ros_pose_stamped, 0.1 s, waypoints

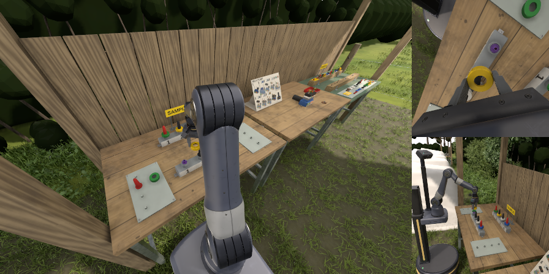R 487 -136 1041, -1 0 -100, 67 74 0, 55. Base. Camera 11 107 1579, 62 -41 -67, -55 -84 0
pose: {position: {x: 0.4868, y: -0.1357, z: 1.0409}, orientation: {x: -0.361, y: -0.933, z: 0.000, w: 0.003}}
gripper: {position: 0.0550}
base: {forward: 0.0000, left: 0.0000, turn_left: 0.000}

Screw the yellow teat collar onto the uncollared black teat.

pose: {position: {x: 0.4965, y: -0.1684, z: 1.0349}, orientation: {x: -0.283, y: -0.959, z: 0.000, w: 0.004}}
gripper: {position: 0.0458}
base: {forward: -0.0002, left: -0.0005, turn_left: 0.000}
